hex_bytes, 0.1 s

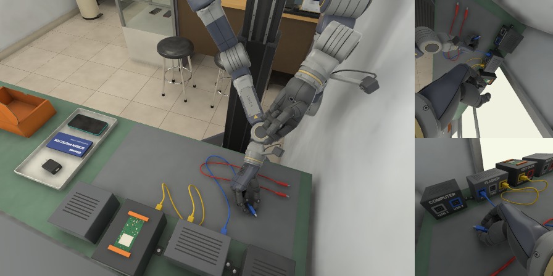R 156 690 268, 29 71 -64, -90 -4 -44, 8, tips 15 30 124, 16 63 125, 6 44 74, -10 40 66, -22 39 59. L 144 368 301, -72 7 -69, -5 -100 -5, 8, tips 15 -30 124, 16 -64 125, 6 -44 74, -10 -41 66, -21 -40 59. Base. Camera 706, 2 78 62, 100 -3 0

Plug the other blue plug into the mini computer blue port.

800800800800800800F567F28358008047C37F7800800800800800800800800800800800800800800800EA2800800800800800800800800800800800800800800800800800800
